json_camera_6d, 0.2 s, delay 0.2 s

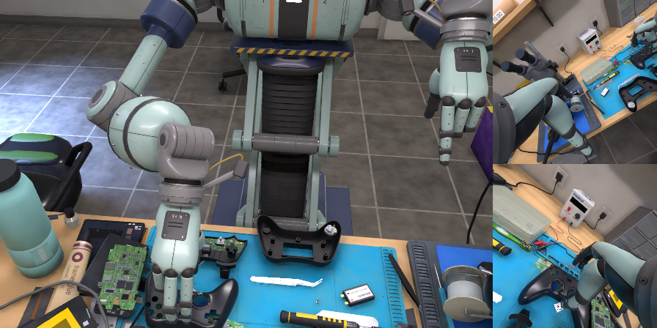R -89 189 663, -3 80 60, -11 59 -80, 72, tips 15 4 125, 24 90 126, 6 90 125, -10 40 66. L 293 -46 680, 1 76 65, 12 -65 75, 72, tips 15 12 123, 16 -105 124, 6 -44 74, -10 -40 66. Camera 1388, -1 -76 -65
{"right": {"position": [-0.089, 0.189, 0.663], "rotation": [0.993, 0.092, -0.069, -0.110, 0.589, -0.800], "gripper": 0.072, "thumb": [0.015, 0.004, 0.125], "index": [0.024, 0.090, 0.126], "middle": [0.006, 0.090, 0.125], "ring": [-0.010, 0.040, 0.066]}, "left": {"position": [0.293, -0.046, 0.680], "rotation": [-0.993, -0.065, 0.097, 0.115, -0.652, 0.750], "gripper": 0.072, "thumb": [0.015, 0.012, 0.123], "index": [0.016, -0.105, 0.124], "middle": [0.006, -0.044, 0.074], "ring": [-0.010, -0.040, 0.066]}}

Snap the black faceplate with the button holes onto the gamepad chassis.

{"right": {"position": [-0.092, 0.199, 0.672], "rotation": [0.994, 0.091, -0.068, -0.109, 0.591, -0.799], "gripper": 0.072, "thumb": [0.015, 0.003, 0.125], "index": [0.024, 0.091, 0.126], "middle": [0.006, 0.091, 0.125], "ring": [-0.010, 0.041, 0.065]}, "left": {"position": [0.293, -0.046, 0.680], "rotation": [-0.993, -0.064, 0.097, 0.115, -0.651, 0.750], "gripper": 0.072, "thumb": [0.015, 0.012, 0.123], "index": [0.016, -0.106, 0.124], "middle": [0.006, -0.043, 0.075], "ring": [-0.010, -0.041, 0.066]}}
